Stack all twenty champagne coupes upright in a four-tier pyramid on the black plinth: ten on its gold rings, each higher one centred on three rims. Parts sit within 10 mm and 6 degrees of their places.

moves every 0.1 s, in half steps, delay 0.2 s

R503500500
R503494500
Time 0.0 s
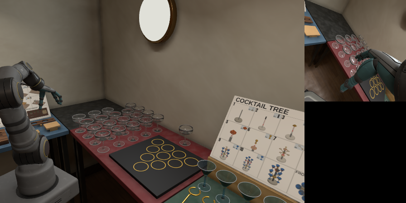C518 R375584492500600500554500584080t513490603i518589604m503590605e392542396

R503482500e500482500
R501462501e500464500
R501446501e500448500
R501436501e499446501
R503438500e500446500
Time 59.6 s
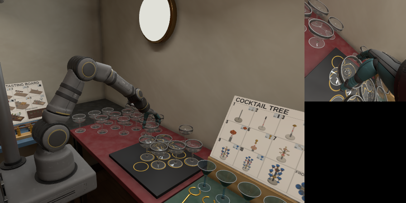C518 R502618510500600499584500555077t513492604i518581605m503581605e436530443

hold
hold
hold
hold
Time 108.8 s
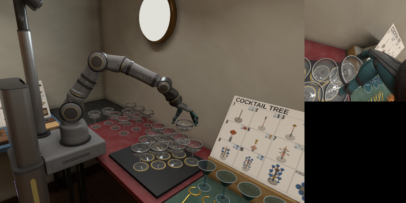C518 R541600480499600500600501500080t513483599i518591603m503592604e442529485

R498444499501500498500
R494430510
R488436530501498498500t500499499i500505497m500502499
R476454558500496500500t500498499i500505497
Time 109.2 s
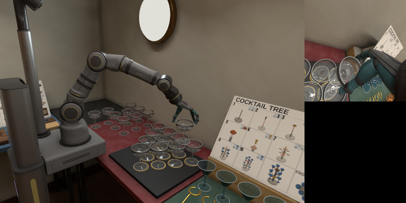C518 R541595480499600500600501500080t513486601i517590604m503593603e439528485

R467472582500494500500i500505497m500502499
R457492604500494500500
R454508617500492500500
R451522622500492500500
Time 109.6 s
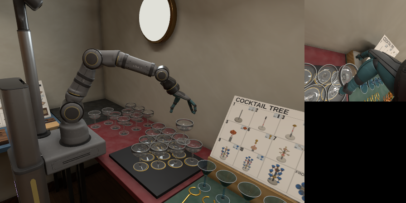C518 R538588488500600500600500502080t513484600i517591603m503595602e435526487

R451528622500492500500
R451534622500492500500
R451536622500490500500
R451536622500490500500
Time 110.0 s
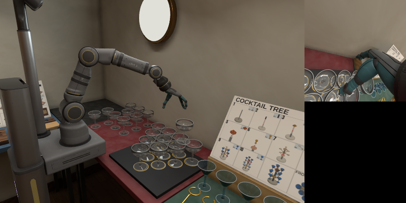C518 R529591511500600500600500506080t513484600i517592603m503595602e428524491

R450536621502492501500
R451536619502492501500
R452538620500492500500
R452538620500492500500
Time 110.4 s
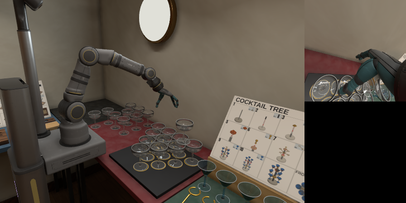C518 R521596529500600500599500511080t513484600i517592603m503595602e426524496

R451538622500492500500
R450538621502492501500
R451538619500490500500
R451536619500490500500
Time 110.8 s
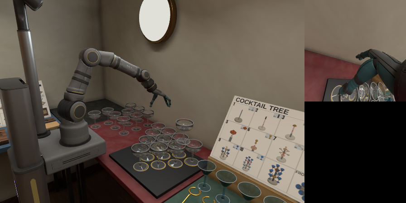C518 R513603550500600500599500516080t513484600i517592603m503595602e426527504

R452536620500490500500
R452536620502492501500i500503498
R454538617502492501500
R456540606
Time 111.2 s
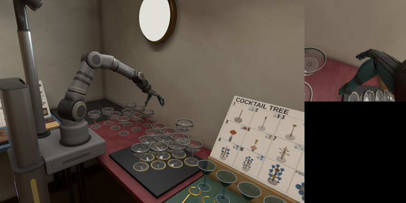C518 R504609571500600500598500521080t513484600i517592603m503595602e425532514

R463540589500496500500
R476542558i501503498
R489542528i501503498
R498530508i501503498
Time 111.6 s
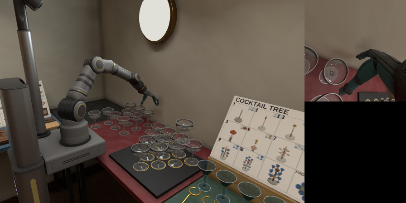C518 R496616590500600500597501525080t513484600i517592603m503595602e425540525

Ri500503498
Ri500503498
Ri500504498
hold
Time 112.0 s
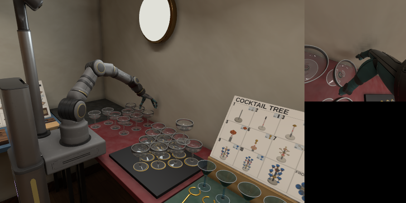C518 R495622594500600500597500525080t513484600i518591603m503595602e425544528

hold
R501500498i500503498
Ri500503498
R502500497i500503498
Ri500503498
Ri500503498
Ri500503498
Ri500503498
Ri500504498
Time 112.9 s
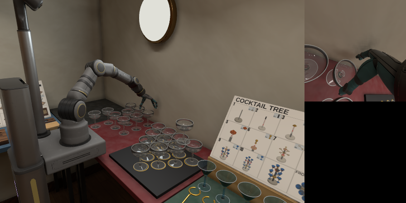C518 R495622593500600500597500525080t513484600i517592603m503595602e425544528

R501510498
R501532498
R501548498t500502501i500501499m500498501
R501552498
R500538500t500506503i500492502m500495503
R501518498t500510504i500491502m500490503
